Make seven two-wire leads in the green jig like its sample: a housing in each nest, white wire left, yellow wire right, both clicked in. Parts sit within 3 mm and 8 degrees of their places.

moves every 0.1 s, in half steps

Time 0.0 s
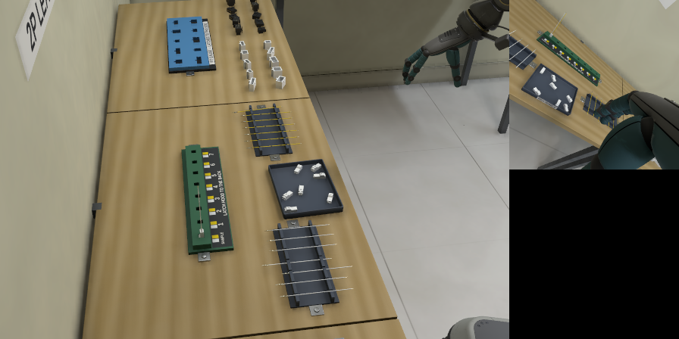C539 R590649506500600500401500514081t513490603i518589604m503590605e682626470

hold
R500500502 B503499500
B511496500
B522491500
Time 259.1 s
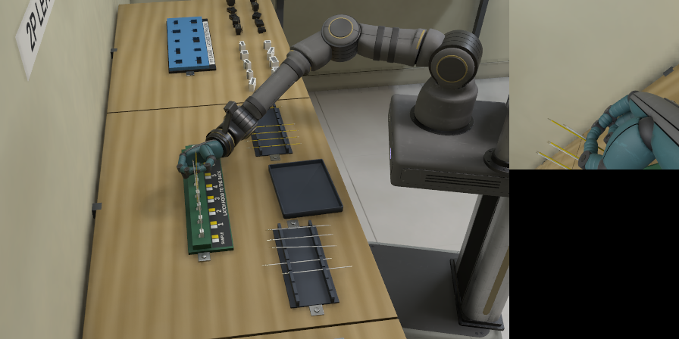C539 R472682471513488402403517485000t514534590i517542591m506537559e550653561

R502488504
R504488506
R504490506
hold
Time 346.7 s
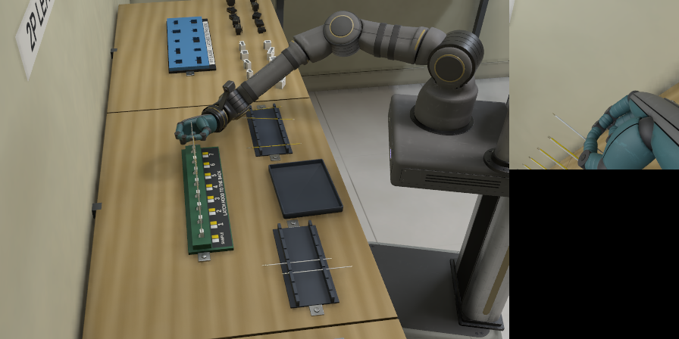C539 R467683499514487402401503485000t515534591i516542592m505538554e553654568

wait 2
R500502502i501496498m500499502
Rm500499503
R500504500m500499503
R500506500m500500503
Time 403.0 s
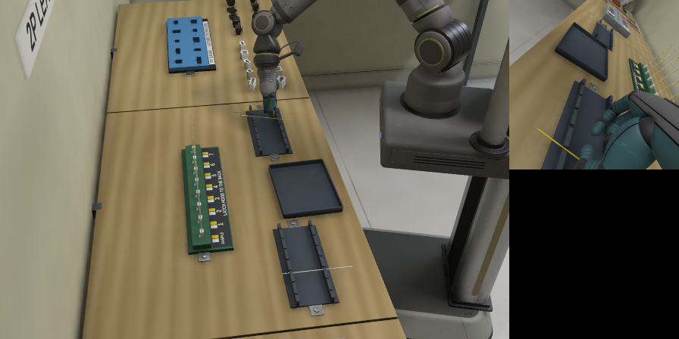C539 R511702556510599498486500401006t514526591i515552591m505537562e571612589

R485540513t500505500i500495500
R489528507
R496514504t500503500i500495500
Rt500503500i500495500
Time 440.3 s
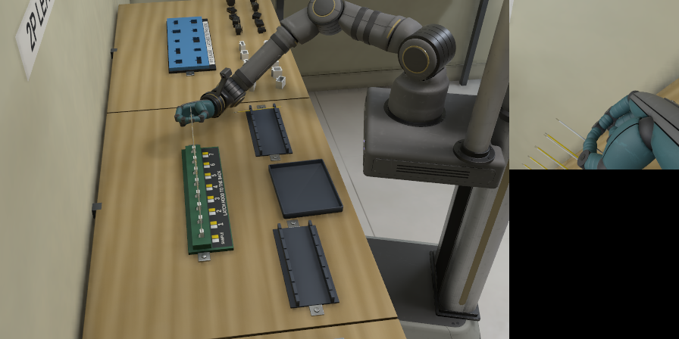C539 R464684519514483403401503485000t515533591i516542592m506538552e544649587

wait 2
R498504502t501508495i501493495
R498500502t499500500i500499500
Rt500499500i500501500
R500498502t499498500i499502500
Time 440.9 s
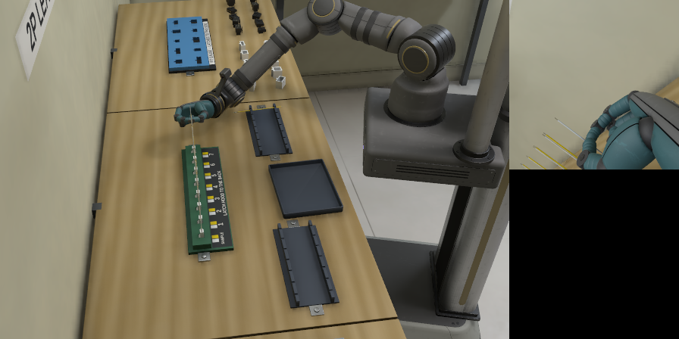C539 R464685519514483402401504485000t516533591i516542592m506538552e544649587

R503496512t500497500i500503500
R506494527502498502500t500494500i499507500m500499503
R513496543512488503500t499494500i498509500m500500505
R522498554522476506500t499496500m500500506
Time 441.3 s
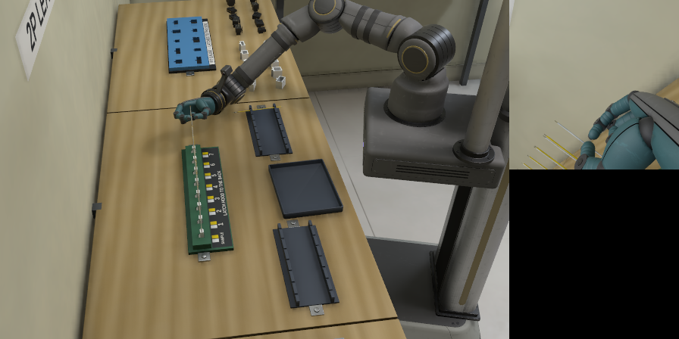C539 R465684523516485402401503483003t515528591i516549592m506537555e545648588

R531504559535460511500m500500505
R542508555547448518500i500501500m500500504
R546512554554440524500m500500503
R550512550556436531500
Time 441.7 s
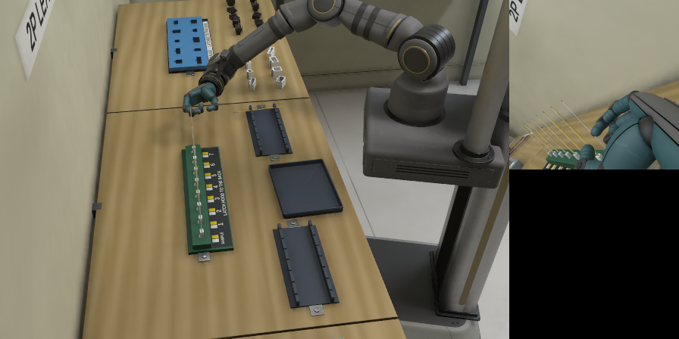C539 R472686532541511410409502459006t514526591i515553592m506537561e544644585

R552512550553434534500
R554512548549434540500m500500501
R556514549545434544500
R558514549540434549500
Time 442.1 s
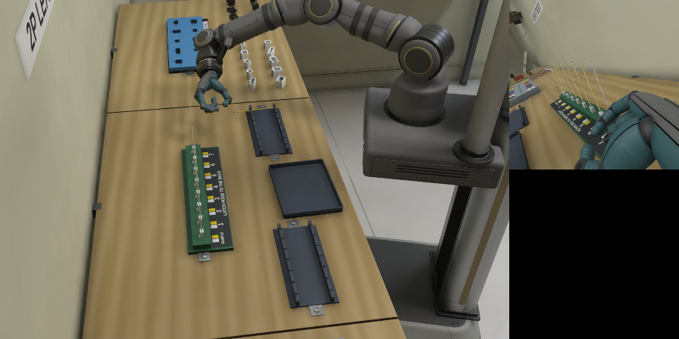C539 R482690542564547439430501428006t514526591i515553592m506537562e541642580

R560514549536434553500
R560514549530434555500
R562514551525436558500
R564516551519436560500
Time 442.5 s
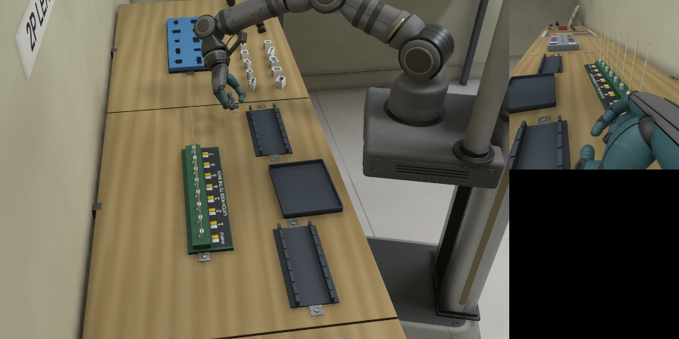C539 R491693550563572471458500409006t514526591i515553592m506537562e544632579

R564516551515436561500
R566516551509436561500
R564516551503438560500
R560516549500442556500
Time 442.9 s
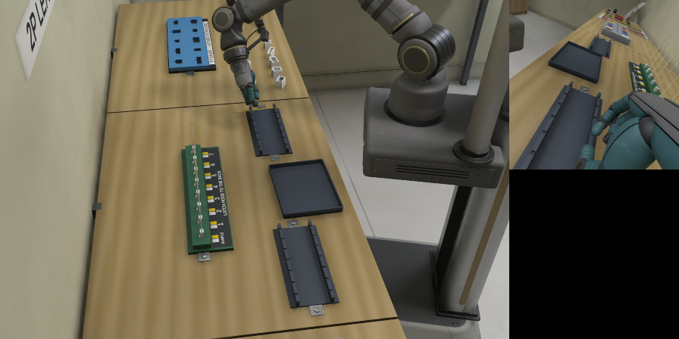C539 R503697561533594499498500400006t514526591i515553592m506537562e554619581

R547514538497454544500
R534510527496468530500
R517506515497482516500
hold
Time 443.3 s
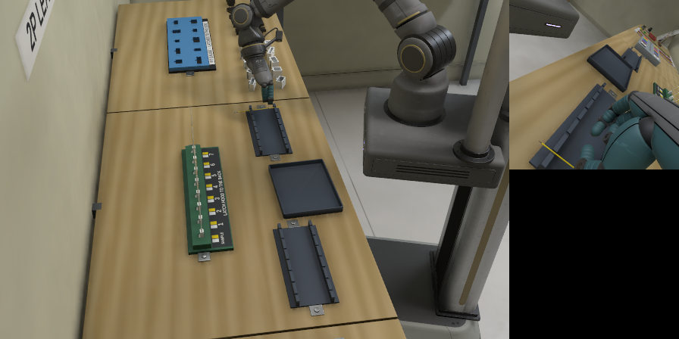C539 R508699566513599502520500402006t514526591i515553592m506537562e561613584

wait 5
R500500500
hold
hold
R494502500t500505500i500495500
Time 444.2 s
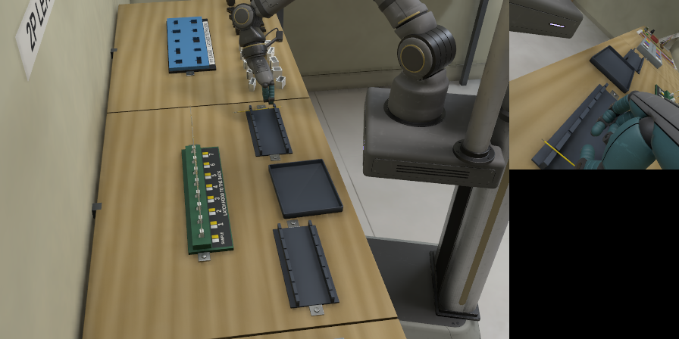C539 R509700567511599502522500402006t514526591i515552592m506537562e561613584

R486506501
R478508500i501494500
R474510502t500503499i501494499
R472510502500498500500t500503499i501494499
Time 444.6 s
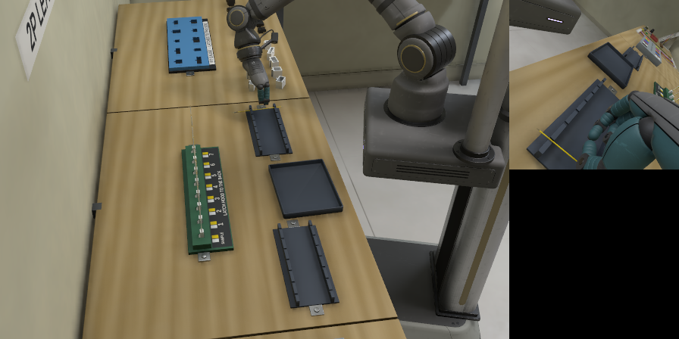C539 R505701567511599502522500402000t514531591i516545592m506537562e559616584

R472510502t500503500
R474510502t500503500
R476512502500500502500t500504500
R484536503t500501499
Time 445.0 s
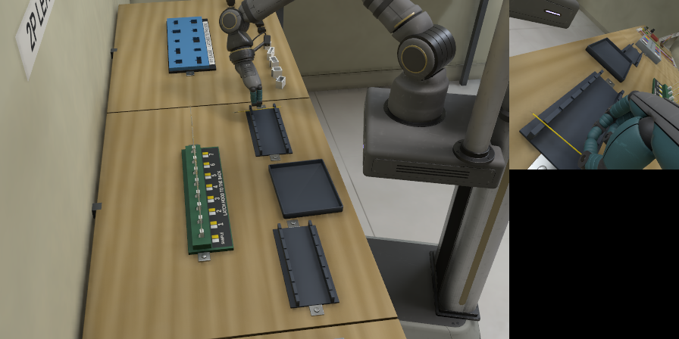C539 R501703567511599502523500403000t514534591i516543592m506537562e555620584

R492556503t501502498i501497498m500500498
R497546512500510500500m500500497
R497518518500518500500
R499500516500518500500t500500501i499501501m500499500
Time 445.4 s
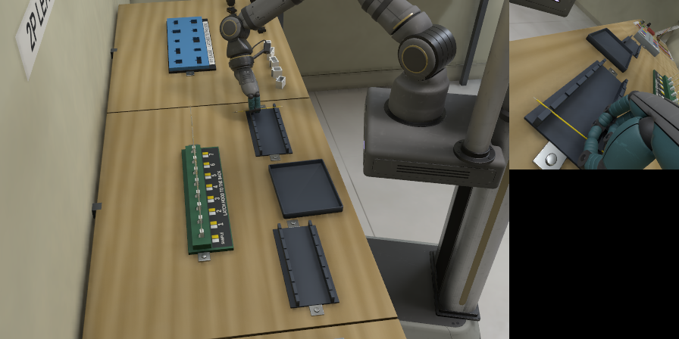C539 R500709568511599501517500401000t515534589i517542590m506537559e553623586

R500496506500512500500t500496501i499506502m500500502
Rt500493501i498510502m500500503
Ri498510502
R500498498
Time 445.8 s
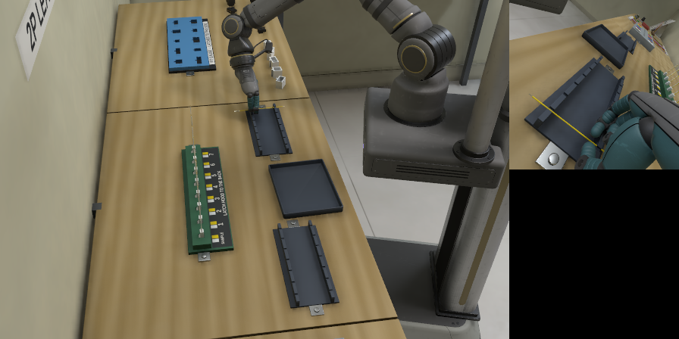C539 R500708568511599501513500401004t515528590i515552592m506537562e555622586

hold
Ri500500499
Ri500499500
hold
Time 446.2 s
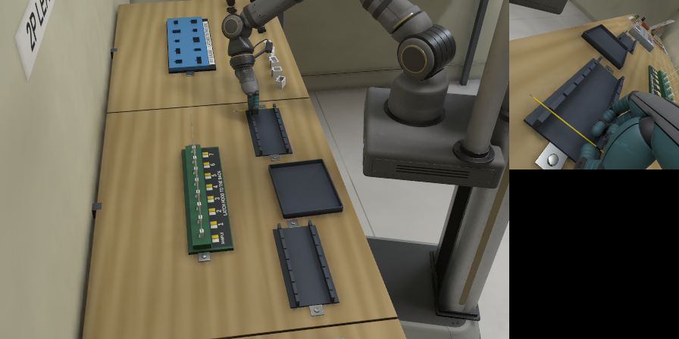C539 R500708568511599501513500401006t515526590i515553591m506537562e555622586

hold
hold
hold
R512484497
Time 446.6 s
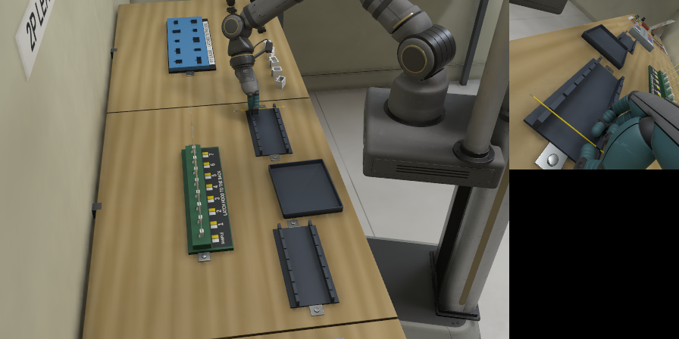C539 R500708568511599501513500401006t515526591i515552592m506537562e555622586

R525468494
R535454491
R535454491
R525468494
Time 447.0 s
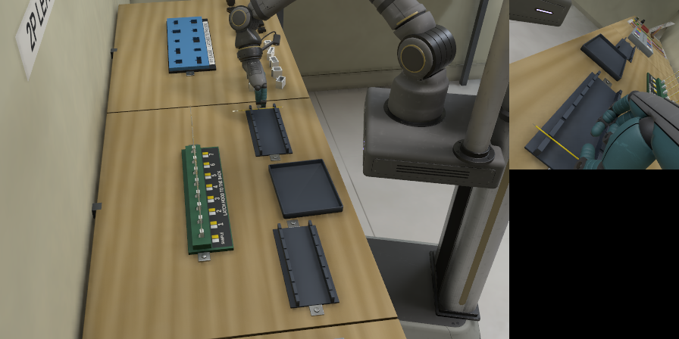C539 R505701567511599501513500401005t515526591i515552592m506537562e559616585

hold
hold
hold
hold
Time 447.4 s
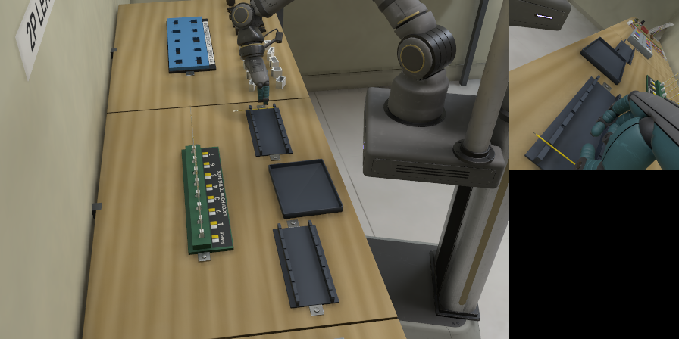C539 R506700567511599501513500401005t515526591i515552592m506537562e561614584

hold
hold
hold
hold
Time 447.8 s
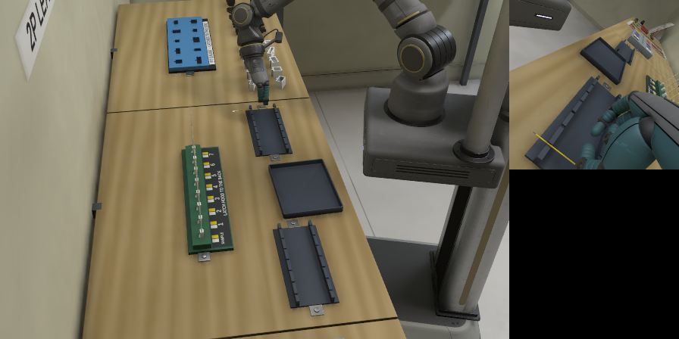C539 R506700567511599501513500401005t515526591i515552592m506537562e561614584

hold
hold
hold
hold
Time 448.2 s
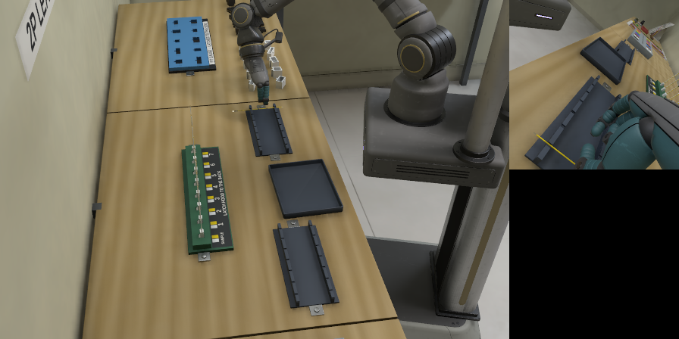C539 R506700567511599501513500401005t515526591i515552592m506537562e561614584

hold
Ri500499500
R496502502500498500500t500504500i501495500
R490504503i501495500
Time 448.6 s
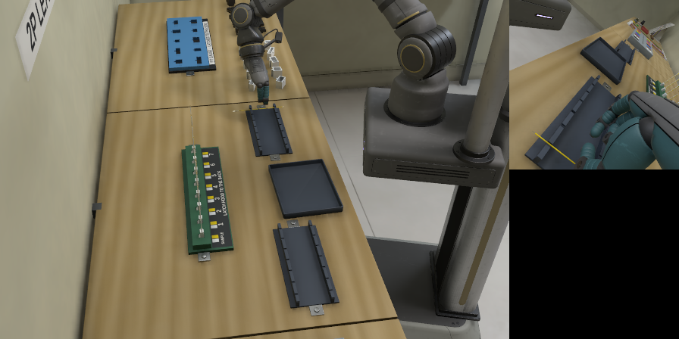C539 R506700567511599501514500401002t515528591i515550592m506537562e561614584

R484506505500496500500t500504500i501494500
R480508504t500503500i501495500
R480510504500496500500t500503500i501495499
R480510504t500503500i500497499
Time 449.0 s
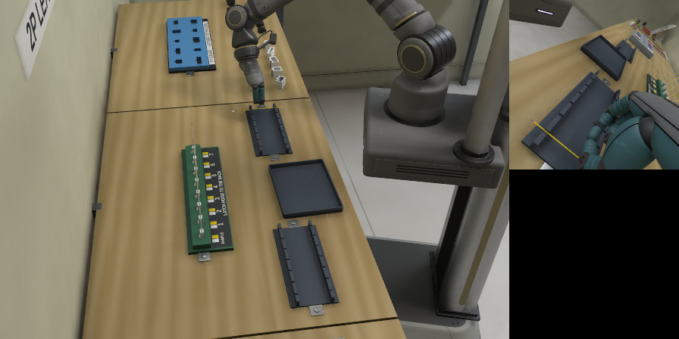C539 R502702567511599501516500401000t515532591i516543592m506537562e558617585

R482508503500496500500t500504500
R484512503t500504500
R490536501t500501499i500498499
R496556504t500502498i500497498m500500498
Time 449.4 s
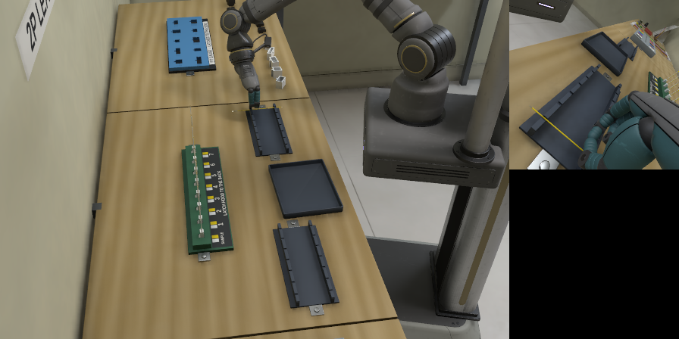C539 R500704568511599501517499401000t515534591i516544592m506537562e555620585

R497546508500504500500m500500497
R497518514500508500500m500500498
R499502508t500499501i500499499
R500496502t500494502i500505500m499500501
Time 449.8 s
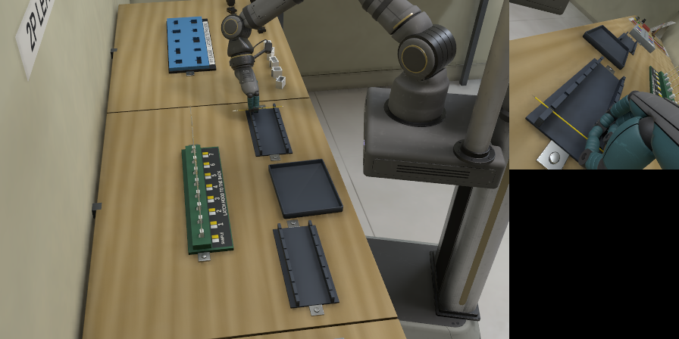C539 R500709569511599501514499401000t515535588i516544591m506537560e554623586

R500496498502502500500t500492502i499508500m499500502
Rt500491503i499508501
Rt500495501
hold
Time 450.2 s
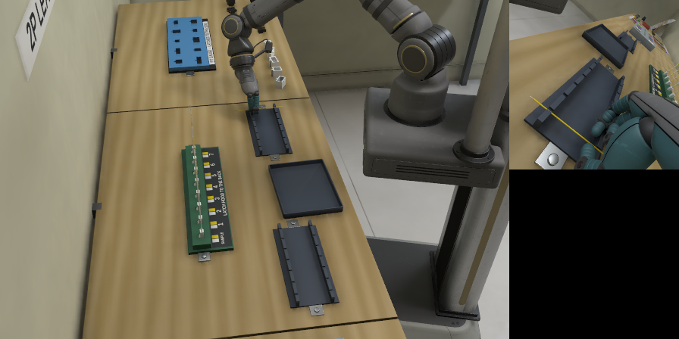C539 R500708568511599502513500401006t515526590i515553592m505537562e555622586

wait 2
R514484497
R527468494
R537454491
R539454491
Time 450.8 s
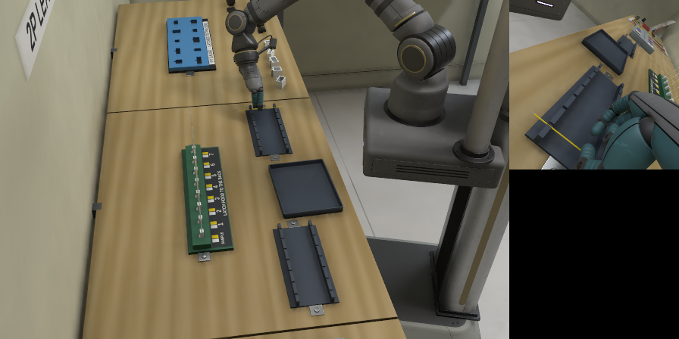C539 R503704567511599502513500401006t515526590i515553592m505537562e558617585

R527468494
R514484497
hold
hold
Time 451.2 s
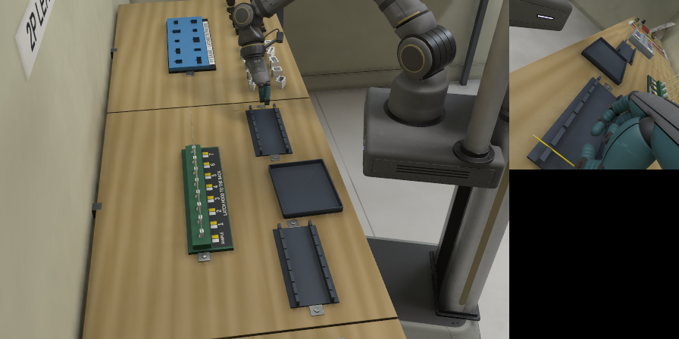C539 R507700567511599502513500401006t515526590i515553592m505537562e561613584

hold
R500508506
R499520510500498498500
R499534516500498496500
R497544516500496494500t500503500i500497500
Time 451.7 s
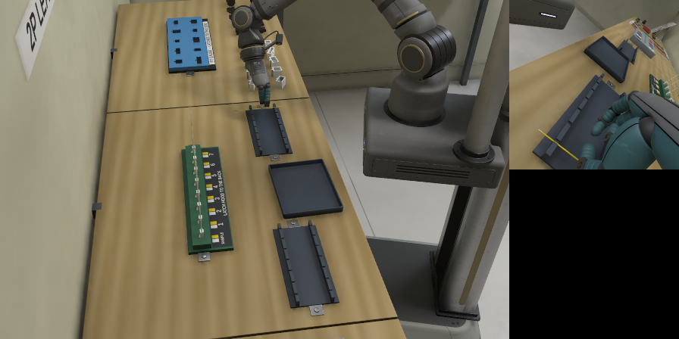C539 R507703568512599502514500401006t515526590i515553592m505537562e560615585

R497538514t500506500i501495500
R499526508t500505500i501495500
R500512504500500500500i501495500
Rt500502500i500495499
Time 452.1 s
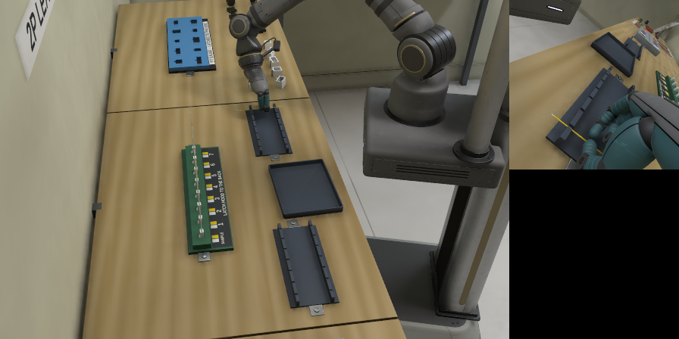C539 R506708570514599502515500401000t515531590i516547592m505537562e557619587

R500500500t500502500i500495499
Rt500503500
Rt500504500
Rt500504500
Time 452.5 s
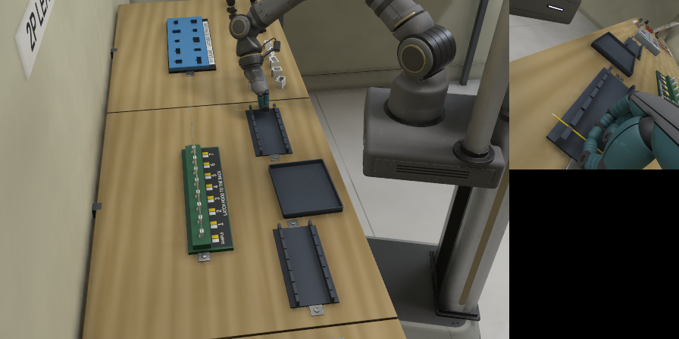C539 R506708570514599502515500401000t515534591i516544592m505537562e557619587

Rt500501499i500497499
Rt500503497i501495497m500500498
Rm500500497
R500498500t501504497i501495497
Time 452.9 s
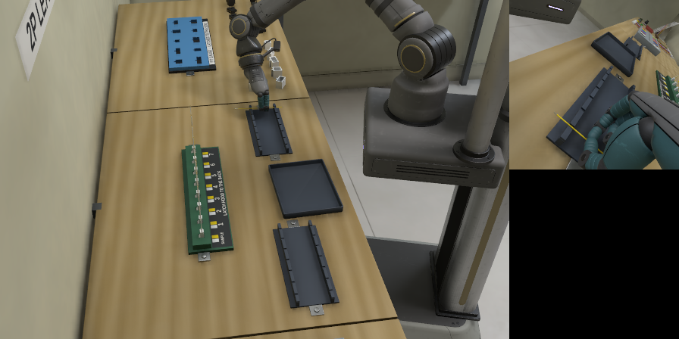C539 R506708570514599502515500401000t515534590i516543591m505537560e557619587

R500488500t501504498m500500497
R500474500
R494454496500506494500m500500497
R487442489501514486500
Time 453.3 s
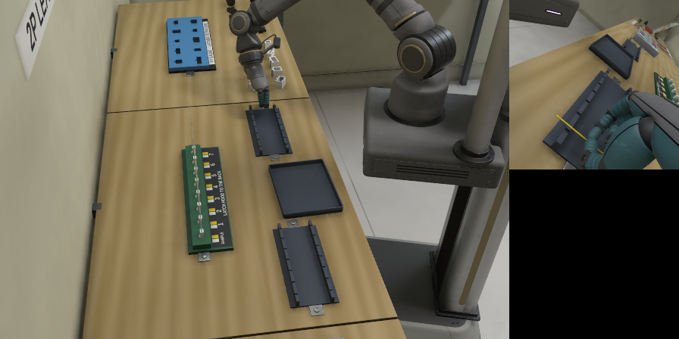C539 R506705569515599502514500401000t515534590i516543591m505537557e558618586

R470440474502528472500
R455450460501542458500m500500498
R444460449498552446500
R438468447495558439500
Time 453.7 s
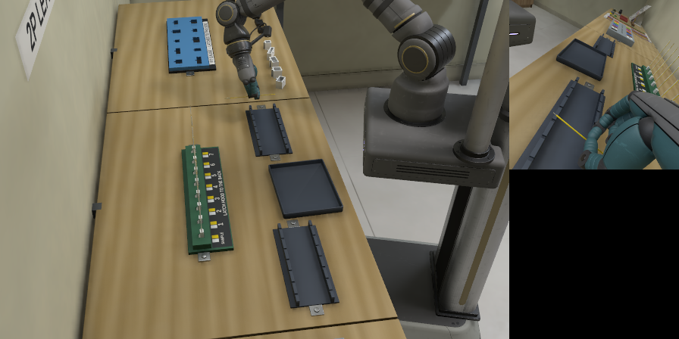C539 R501695564535593497493500400000t515534590i516543591m505537555e553620582

R438472445489562439500m500501498
R438474447485564439500
R440474447477564440500
R440474447472564444500
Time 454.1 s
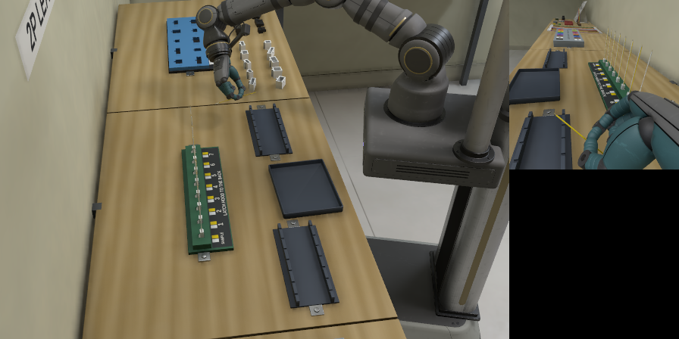C539 R491690553561574472457501410000t515534590i516543591m505538553e544632579

R442474449466564447500
R444474447462564449500
R446476450456564452500
R446476448451566456500
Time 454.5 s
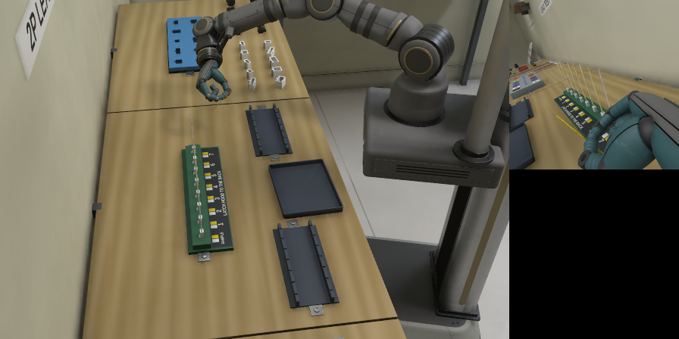C539 R481685543562544435427502431000t515534590i516543591m505538553e542639580

R448476448449566462500
R450478444447566466500
R451486432446564472500
R454494420448560478500
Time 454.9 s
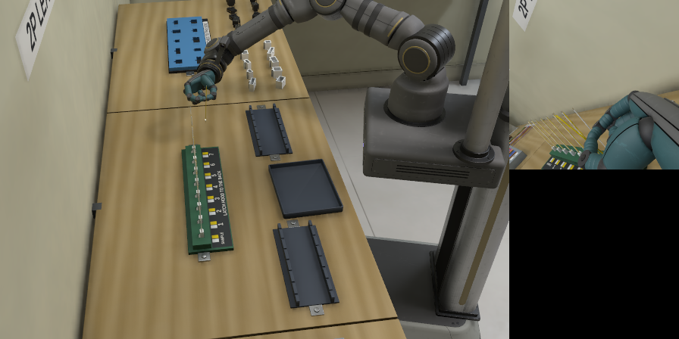C539 R471680532538508408407502462000t515534590i516543591m505538553e545639586

R464500429457548485500
R476500448471534490500
R488500471484520495500
hold
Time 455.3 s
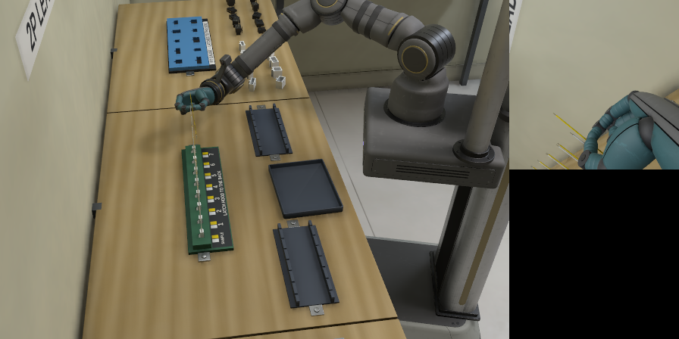C539 R465679522515486402401504484000t515534590i516543591m505538553e546643588

hold
hold
hold
R500502498498500504500
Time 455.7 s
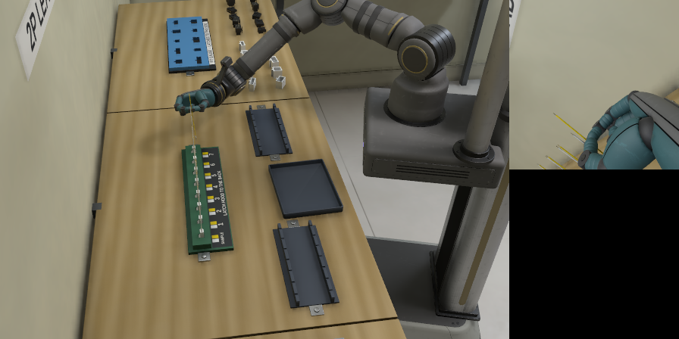C539 R465679522514485402401504485000t515534590i516543591m505538553e546643588

R498506496496500506500
R499508492493500507500
R497508492493500507500
R498508494
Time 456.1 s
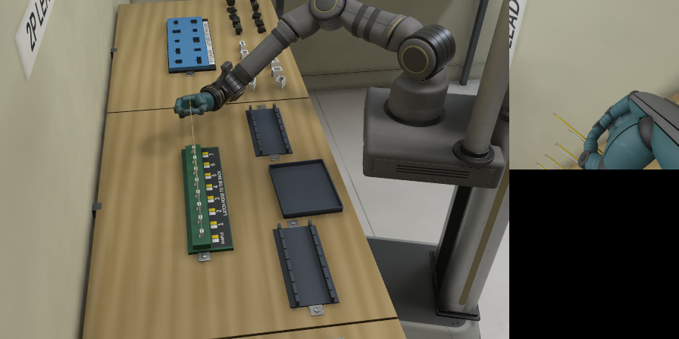C539 R464680520515483403401499485000t515534590i516543591m505538553e545647588

R498508496
R500508498
R500508500
R500508500
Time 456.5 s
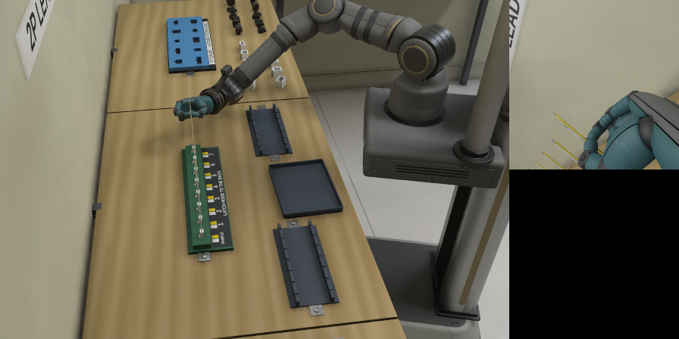C539 R464681520515482403401498485000t515534590i516543591m505538553e545648588

R500508500
R500506500
hold
hold
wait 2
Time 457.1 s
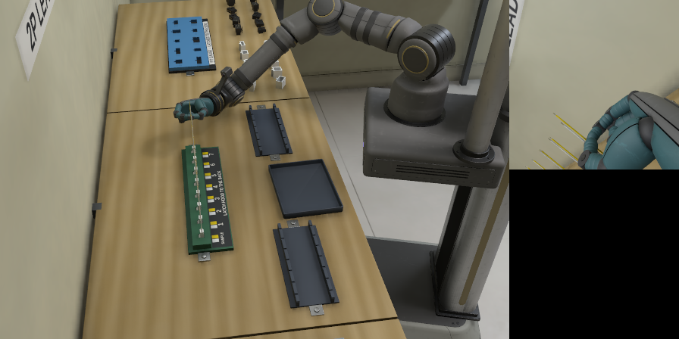C539 R464683520515482403401498485000t515534590i516543591m505538553e544649587

R500502502t501508496i501492495m500500501
Rt502513492i503488491
R502504500t502515491i502486490
R500504500i502486490
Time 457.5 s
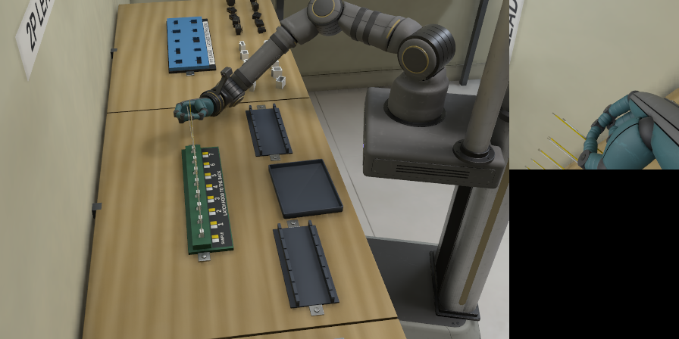C539 R464683520515482403401498485000t515534590i516543592m505538554e544650587

R500506500m500500499
R500508500
R500510500
R500514500
